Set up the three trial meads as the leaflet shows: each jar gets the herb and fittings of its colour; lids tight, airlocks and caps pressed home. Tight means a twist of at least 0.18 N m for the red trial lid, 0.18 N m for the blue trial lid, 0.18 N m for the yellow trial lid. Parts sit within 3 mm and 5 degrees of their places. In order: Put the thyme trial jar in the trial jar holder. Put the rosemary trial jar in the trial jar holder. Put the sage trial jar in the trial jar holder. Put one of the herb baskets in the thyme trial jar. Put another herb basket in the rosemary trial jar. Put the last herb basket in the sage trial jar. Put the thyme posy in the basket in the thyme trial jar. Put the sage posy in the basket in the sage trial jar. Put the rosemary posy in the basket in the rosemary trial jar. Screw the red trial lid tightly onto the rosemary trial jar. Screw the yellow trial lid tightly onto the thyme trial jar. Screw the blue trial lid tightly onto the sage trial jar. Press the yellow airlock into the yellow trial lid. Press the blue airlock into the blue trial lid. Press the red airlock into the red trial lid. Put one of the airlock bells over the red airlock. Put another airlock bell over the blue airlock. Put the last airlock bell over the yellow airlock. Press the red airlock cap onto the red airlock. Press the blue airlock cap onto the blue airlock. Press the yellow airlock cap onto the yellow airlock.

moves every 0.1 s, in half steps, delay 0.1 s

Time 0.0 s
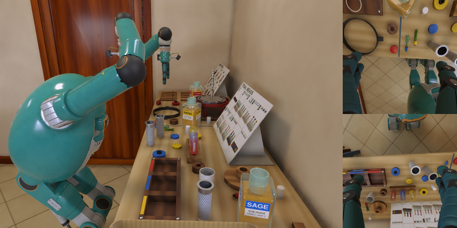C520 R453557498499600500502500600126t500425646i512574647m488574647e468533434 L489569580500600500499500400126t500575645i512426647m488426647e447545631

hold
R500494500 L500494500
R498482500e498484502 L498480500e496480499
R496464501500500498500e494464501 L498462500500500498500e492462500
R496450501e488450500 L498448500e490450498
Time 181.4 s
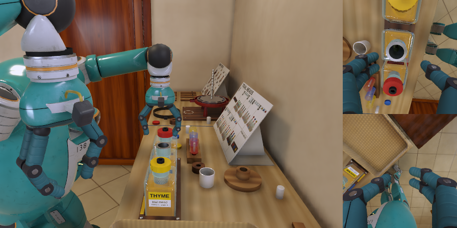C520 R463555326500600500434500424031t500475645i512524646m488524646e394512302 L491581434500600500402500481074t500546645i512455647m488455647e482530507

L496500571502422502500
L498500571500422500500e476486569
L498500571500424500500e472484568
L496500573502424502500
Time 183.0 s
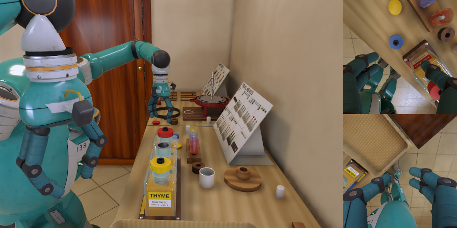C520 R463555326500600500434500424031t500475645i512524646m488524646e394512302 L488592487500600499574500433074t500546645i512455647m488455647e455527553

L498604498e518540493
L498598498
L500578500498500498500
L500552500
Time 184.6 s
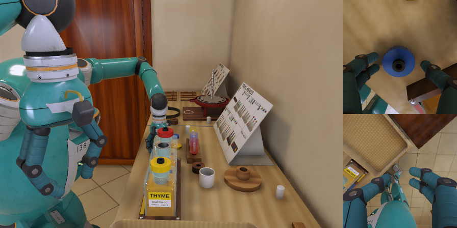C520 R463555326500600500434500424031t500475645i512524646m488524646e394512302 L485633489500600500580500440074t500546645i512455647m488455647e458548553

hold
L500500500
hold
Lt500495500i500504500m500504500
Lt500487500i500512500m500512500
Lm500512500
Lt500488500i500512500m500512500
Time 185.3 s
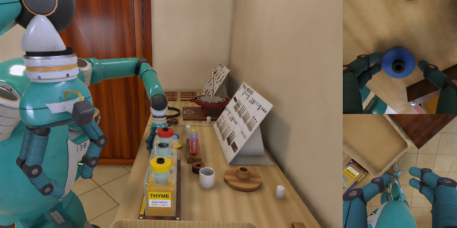C520 R463555326500600500434500424031t500475645i512524646m488524646e394512302 L485633489500600500580500440061t500539645i512461647m488461647e458548553

Lt500496500i500503500m500503500
Lt500484497i500511498m500511498
Lt500472491i500521495m500521495
Lt500467488i500525493m500526493
L500496500502498500500t500469488m500525493
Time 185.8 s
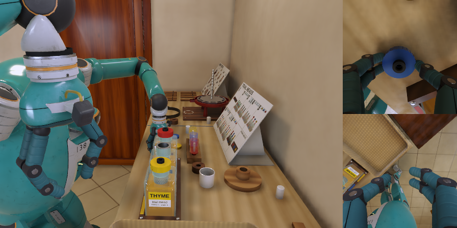C520 R463555326500600500434500424031t500475645i512524646m488524646e394512302 L485633489500600500580500440050t500533645i512466647m488466647e458548553

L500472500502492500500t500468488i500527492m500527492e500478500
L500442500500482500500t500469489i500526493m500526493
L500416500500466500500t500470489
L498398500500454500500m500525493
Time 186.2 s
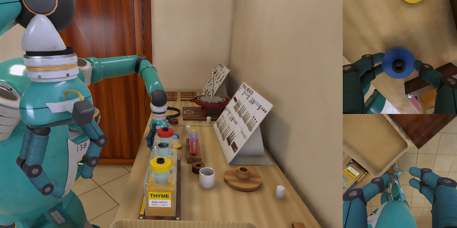C520 R463555326500600500434500424031t500475645i512524646m488524646e394512302 L486627489500600500584500446049t500532645i512466646m488466646e458543553

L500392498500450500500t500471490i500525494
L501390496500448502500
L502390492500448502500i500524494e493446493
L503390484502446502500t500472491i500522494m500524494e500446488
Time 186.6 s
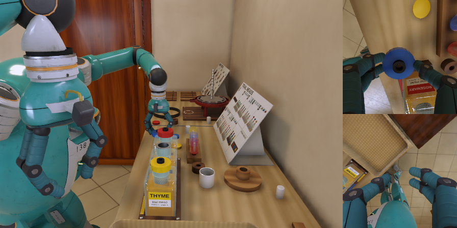C520 R463555326500600500434500424031t500475645i512524646m488524646e394512302 L485601489500600500599500485048t500532645i512468646m488466646e454530555

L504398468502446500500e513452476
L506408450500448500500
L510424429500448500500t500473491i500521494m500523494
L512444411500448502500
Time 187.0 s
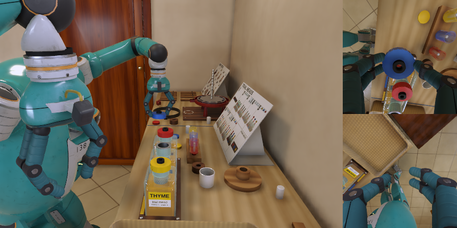C520 R463555326500600499434500424031t500475645i512524646m488524646e394512302 L487579480501600500597499525048t500532645i512468646m488466647e459521547

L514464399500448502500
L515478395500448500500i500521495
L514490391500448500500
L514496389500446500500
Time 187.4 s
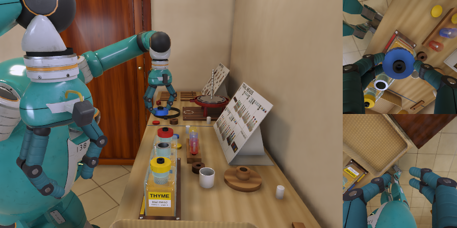C520 R463555326500600499434500424031t500475645i512524646m488524646e394512302 L489572461500600501583500556048t500532645i512468646m488466646e469517532

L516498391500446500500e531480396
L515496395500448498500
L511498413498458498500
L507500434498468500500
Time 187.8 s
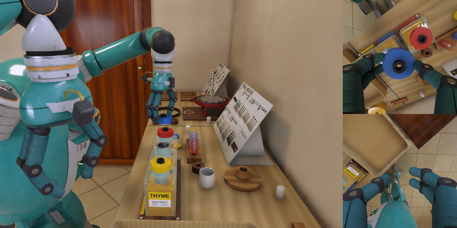C520 R463555326500600499434500424031t500475645i512524646m488524646e394512302 L493571435500600501551499586048t500532645i512468646m488466646e477513504

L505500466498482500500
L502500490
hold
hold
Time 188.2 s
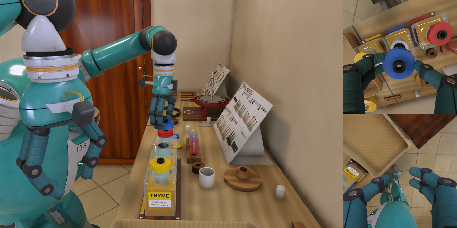C520 R463555326500600500435500424031t500475645i512524646m488524646e394512302 L494571428500600501541500591048t500532645i512468646m488466646e478513500

L498510502
L496524501
L495548503
L495566503
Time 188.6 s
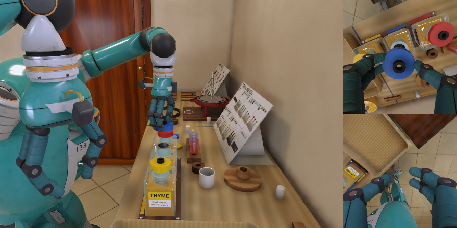C520 R463555326500600500434500424031t500475645i512524646m488524646e394512302 L493574428500600500541500591048t500532645i512468646m488466646e478514501

L497564504
L500548500
L500534500
L500522500
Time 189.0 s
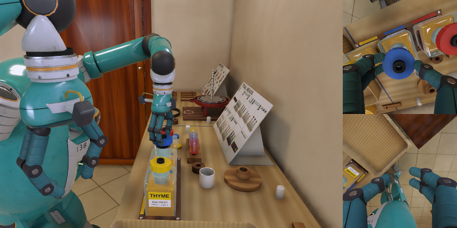C520 R463555326500600500434500424031t500475645i512524646m488524646e394512302 L493587429500600500541500591048t500532645i512468646m488466647e480521501

L500510500
hold
hold
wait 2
L500500500500520500500
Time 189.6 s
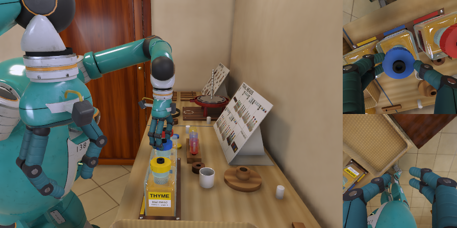C520 R463555326500600500434500424031t500475645i512524646m488524646e394512302 L493589429500600500541500591048t500532645i512467646m488466647e480521501

L500500500500556500500
L500502500498580500500
L500502500498586500500
L500502500500588500500
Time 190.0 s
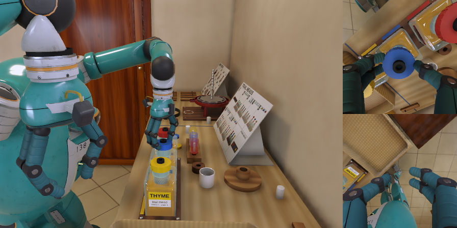C520 R463555326500600500434500424031t500475645i512524646m488524646e394512302 L493589429500600500571500571048t500532645i512468646m488466647e481523501

L500502500500590500500
L498502500500590500500t500474492
L498500500500588500500
L498502500500588500500
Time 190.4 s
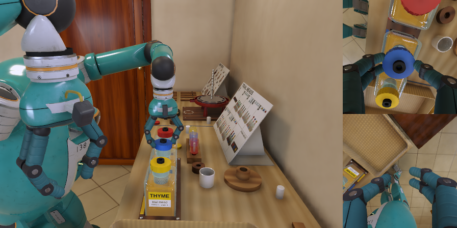C520 R463555326500600500434500424031t500475645i512524646m488524646e394512302 L493589429500600500600500503048t500532645i512468646m488466647e482527502

L498502500500590500500
L496502501500590500500
L496502501500588502500
L498502502500588502500
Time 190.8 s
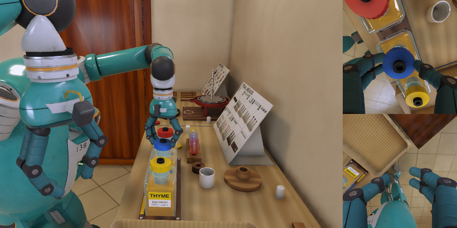C520 R463555326500600500434500424031t500475645i512524646m488524646e394512302 L493589429501600500585500447049t500533645i512468646m488467647e482529502

L498502502500590500500
L498502502500590500500i500519495m500522494
L498504502500588500500
L497504504502588500500
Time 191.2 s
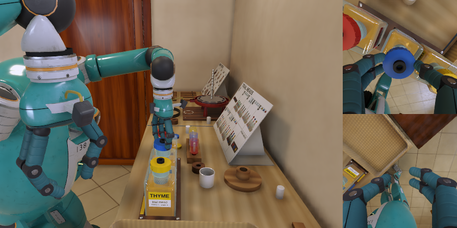C520 R463555326500600500434500424031t500475645i512524646m488524646e394512302 L493589428500600500534500406049t500533645i512468646m488467647e483531502

L497502504502590500500
L497502504500588500500
L497504504500588502500
L499504504502588500500
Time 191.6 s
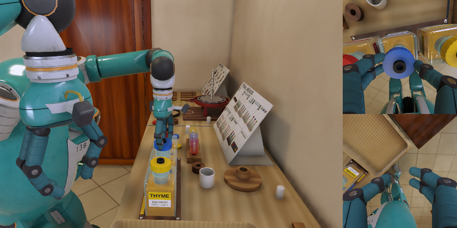C520 R463555326500600500434500424031t500475645i512524646m488524646e394512302 L493589428501600500461500408048t500533645i512468646m488467646e483534502

L499504504502590500500
L499504504502590500500
L499504504500590500500
L501504504500588500500
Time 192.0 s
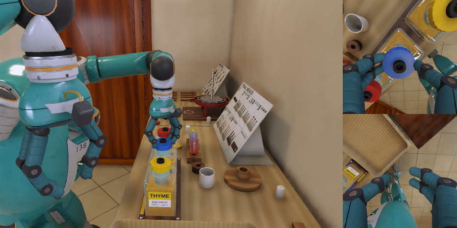C520 R463555326500600500434500424031t500475645i512524646m488524646e394512302 L493589428500600500416500445048t500533645i512468646m488467647e483535502

L501504504502588500500
L502504502502588500500
L502504502502588500500
L503504505500588500500
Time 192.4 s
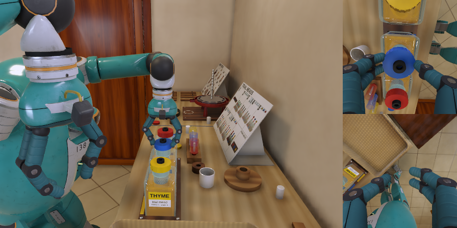C520 R463555326500600500434500424031t500475645i512524646m488524646e394512302 L493589428500600500401500517049t500533645i512468646m488467647e483537502

L503504505500590498500
L503504505500588498500
L504506503500588500500
L504506503500586500500
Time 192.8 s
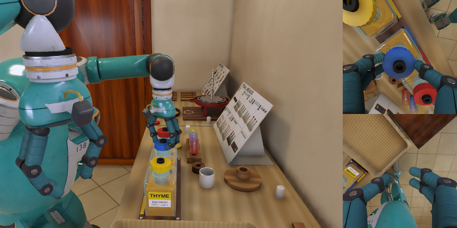C520 R463555326500600500434500424031t500475645i512524646m488524646e394512302 L493589428500600500427500569049t500533645i512468646m488467647e483539502

L504506503500564498500
L504506503500538498500
L504506503502518498500
hold
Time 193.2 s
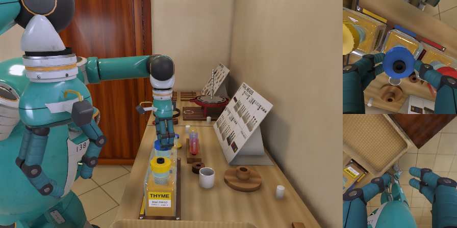C520 R463555326500600500434500424031t500475645i512524646m488524646e394512302 L493589429500600500469500595049t500532645i512468646m488467647e483539502

L504506501500500500500
hold
L502500500500500500500
hold
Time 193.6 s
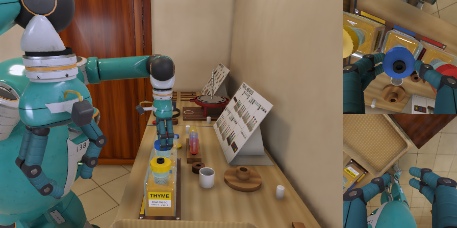C520 R463555326500600500434500424031t500475645i512524646m488524646e394512302 L493589429499600500471500596049t500533645i512468646m488467646e483540501

hold
hold
L500500500500500500500
hold
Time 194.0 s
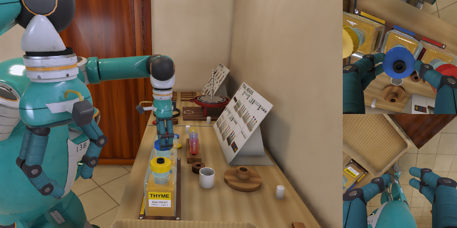C520 R463555326500600500434500424031t500475645i512524646m488524646e394512302 L493589429499600501471499596049t500533645i512468646m488467646e484539501

hold
hold
Lt500475492i500519496
Lt500488497i500509498m500511498
Lt500501500i500500501m500500501
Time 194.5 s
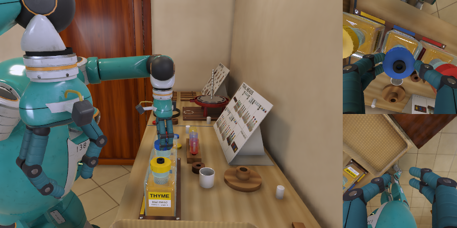C520 R463555326500600500434500424031t500475645i512524646m488524646e394512302 L493589429499600501471499596049t500533645i512468646m488467646e484539501

Lt500502500i500498500m500498500
Lt500502500i500497500m500497500
Lt500503500i500496499m500496499
Lt500508500i500492500m500492500
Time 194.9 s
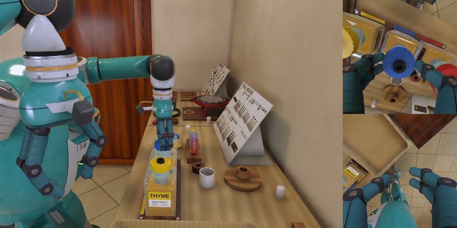C520 R463555326500600500434500424031t500475645i512524646m488524646e394512302 L493589429499600501471499596054t500535645i512465646m488464647e484539501

Lt500508500m500495500
Lt500506500
Lt500502500i500498500
hold
L502502500500470498500
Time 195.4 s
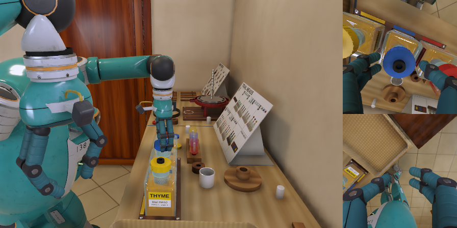C520 R463555326500600500434500424031t500475645i512524646m488524646e394512302 L493589429499600501471499596068t500543645i512458647m488458647e484539501

L502504500500428498500
L502504502500402500500
L500504502500392500500
L500502500500392500500
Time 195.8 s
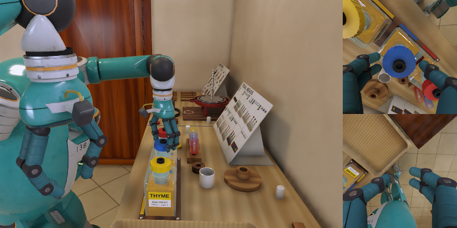C520 R463555326500600500434500424031t500475645i512524646m488524646e394512302 L493590429500600501425499566068t500543645i512458646m488458647e483539502

L500500500500390500500
L500500500500390500500
L500500500500390500500
L500500500500390500500
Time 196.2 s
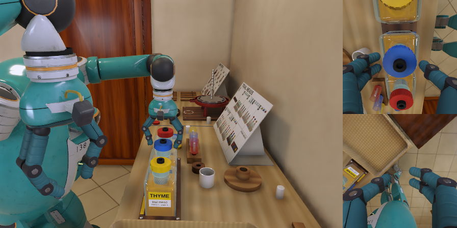C520 R463555326500600500434500424031t500475645i512524646m488524646e394512302 L493590429500600501401500490068t500543645i512458646m488458647e483538502

L500500500500390500500
L500500500500390500500
L500500500500390500500
L500500500500390500500
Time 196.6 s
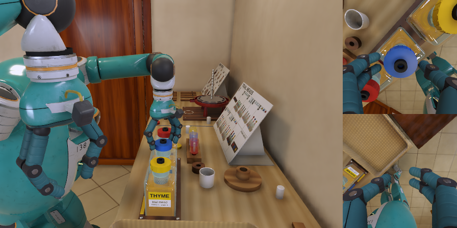C520 R463555326500600500434500424031t500475645i512524646m488524646e394512302 L493590429500600500432500427068t500543645i512458646m488458647e483537502

L500500500500390500500e498486500
L500500500500390500500
L500500500500390500500
L500500500502390500500
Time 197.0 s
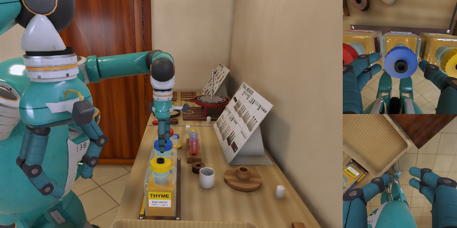C520 R463555326500600500434500424031t500475645i512524646m488524646e394512302 L493590429500600500519500402068t500543645i512458646m488458647e483534502

L500500500502392500500
L500500500500392500500
L500500500500390500500
L500500500500390500500
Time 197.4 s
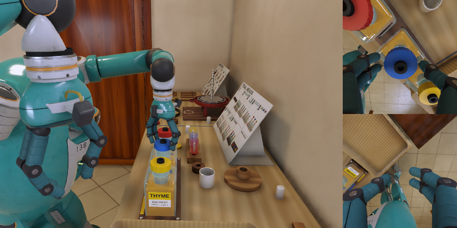C520 R463555326500600500434500424031t500475645i512524646m488524646e394512302 L493590429500600501585500447068t500543645i512458646m488458647e483533502

L500500500500390500500
L500500500500390500500
L500500500500390500500e498482500
L500500500500392500500
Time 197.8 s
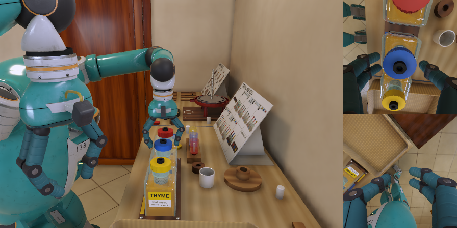C520 R463555326500600500434500424031t500475645i512524646m488524646e394512302 L493590429500600500596500527068t500543645i512458646m488458647e482530502

L500500500500390500500
L500500500500390500500
L500500500500390500500
L500500500500414500500
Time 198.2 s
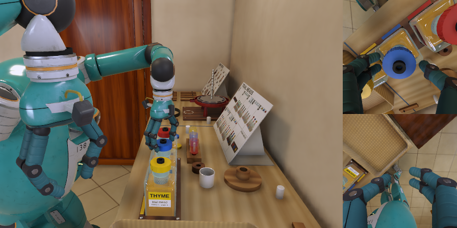C520 R463555326500600500434500424031t500475645i512524646m488524646e394512302 L493590429500600500546500589068t500543645i512458646m488458647e482527502

L500500500500458500500
hold
hold
Lt500496500i500504500m500504500
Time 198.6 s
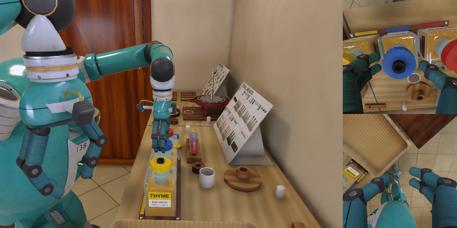C520 R463555326500600500434500424031t500475645i512524646m488524646e394512302 L493590429500600500519500598068t500543645i512458646m488458647e482526502

Lt500488500i500512500m500512500
Lt500488500i500512500
Lt500496500i500503500m500503500
Lt500487497i500509498m500510498
Lt500475493i500519496m500520495
L500502500t500468488i500525493m500526492
hold
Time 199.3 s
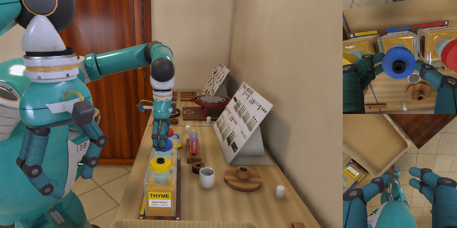C520 R463555326500600500434500424031t500475645i512524646m488524646e394512302 L493590429500600500519500598049t500533645i512467646m488466647e482527502

Lt500468488i500526493m500527492
L500502500t500469489
Lt500470490i500525494m500526493
Lt500471490
L500502500500506500500i500524494m500525493
L500502500500536500500
L500502500500570500500t500472491
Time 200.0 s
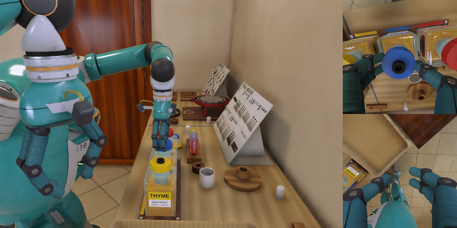C520 R463555326500600500434500424031t500475645i512524646m488524646e394512302 L493590429500600500524500597049t500532645i512467646m488467646e482527502

L500502500500588500500
L498502500500590500500
L498500500500590500500
L498500500500590500500
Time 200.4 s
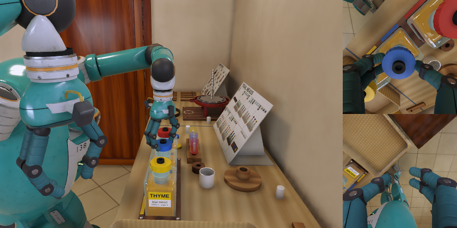C520 R463555326500600500434500424031t500475645i512524646m488524646e394512302 L493590429500600500582500557049t500532645i512467646m488467646e482530502

L498502500500590500500
L498502502500590500500
L498500502500590500500i500523495m500524494
L498500502500588500500
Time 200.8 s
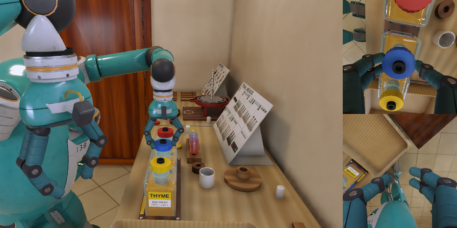C520 R463555326500600500434500424031t500475645i512524646m488524646e394512302 L493590429500600500600500502049t500533645i512467646m488467646e483531502

L498502502500590500500
L498502502500590500500
L498502502502590500500
L498504502502590500500
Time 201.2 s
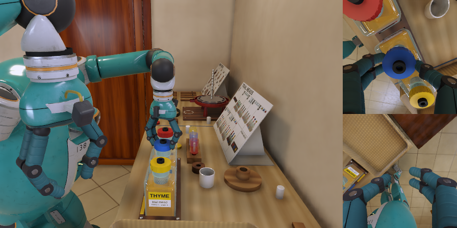C520 R463555326500600500434500424031t500475645i512524646m488524646e394512302 L493590429501600500580500440049t500533645i512468646m488467646e483533502

L498502502500590502500
L497502504500588502500t500472491i500521494m500522494
L497504504500588500500
L497504504500590500500
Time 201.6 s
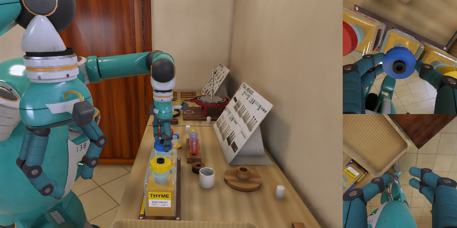C520 R463555326500600500434500424031t500475645i512524646m488524646e394512302 L493591428500600500525500403049t500533645i512468646m488467646e483535502

L499502504502590500500i500521495
L499502504502588500500
L499504504500584500500
L499504504500574500500
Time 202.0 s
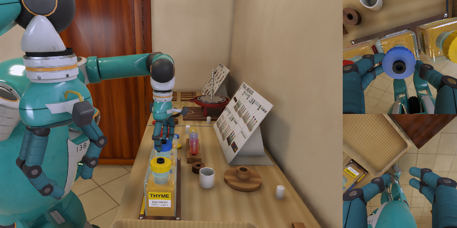C520 R463555326500600500434500424031t500475645i512524646m488524646e394512302 L493591428500600500460500408049t500533645i512467646m488467646e483537502

L499502504502562500500
L502504502502550500500
L502504502500538500500
L501504504500530500500
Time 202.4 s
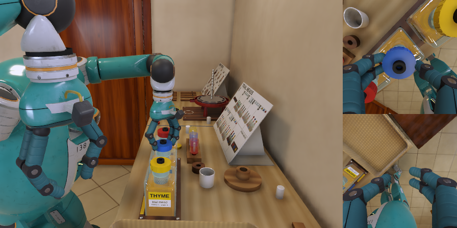C520 R463555326500600500434500424031t500475645i512524646m488524646e394512302 L493591428500600500425500434049t500533645i512467646m488467646e483538502

L501504504502528500500
L501504504502528500500
L502504502500526500500
L501504504500526500500
